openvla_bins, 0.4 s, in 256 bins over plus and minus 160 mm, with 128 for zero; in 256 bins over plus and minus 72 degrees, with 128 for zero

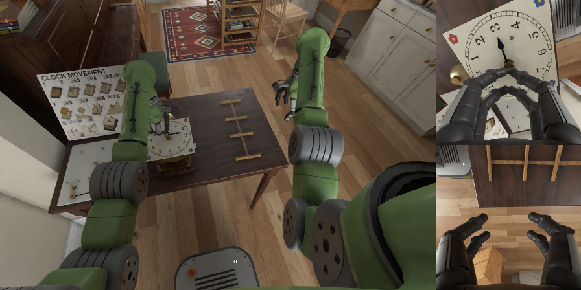R 270 -140 743, 0 57 82, -22 -80 55, 70, tips 19 -43 147, 18 43 147, -18 43 147, -18 -43 147. L -225 -56 746, 0 57 82, -16 81 -56, 3, tips 19 9 146, 18 -10 147, -18 -5 146, -18 6 146. Base. Camera 747, 0 -57 -82

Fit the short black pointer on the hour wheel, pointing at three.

128 128 128 128 128 128 140 128 128 128 128 128 128 128 128 128 128 128 128 128 129 130 128 128 128 0 128 128 128 128 128 128 128 128 128 128 128 128 128 128 128
